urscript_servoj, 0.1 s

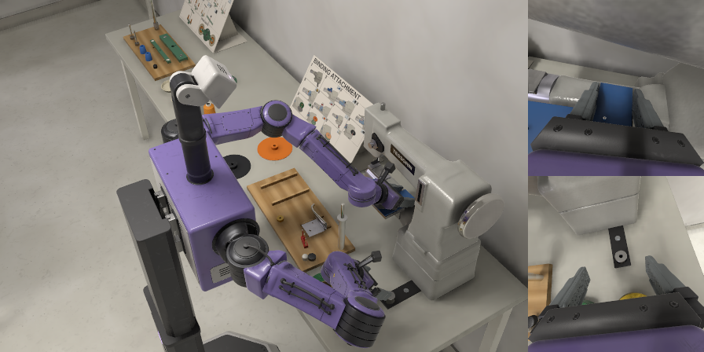R joints 92 64 47 130 -5 65 81, 454 -228 121, 64 3 -76, 5 -100 0, 94. L joints 89 0 63 68 16 72 83, 678 -35 201, 83 6 -56, 8 -100 0, 56. Torso joints 825. Base. Camera -204 -1096 1627, 26 67 -70, 91 -42 -6
servoj([1.6039, 1.1096, 0.8201, 2.2690, -0.0797, 1.1302, 1.4091]) # right
rq_move(0) # right
servoj([1.5488, -0.0053, 1.0921, 1.1940, 0.2784, 1.2548, 1.4548]) # left
rq_move(104) # left
set_torso([0.825])
set_base([0.000, 0.000, 0.0000])

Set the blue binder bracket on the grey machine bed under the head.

servoj([1.6035, 1.1090, 0.8202, 2.2682, -0.0795, 1.1299, 1.4094]) # right
servoj([1.5473, -0.0061, 1.0919, 1.1926, 0.2785, 1.2545, 1.4547]) # left
rq_move(63) # left
set_base([0.000, 0.000, 0.0002])
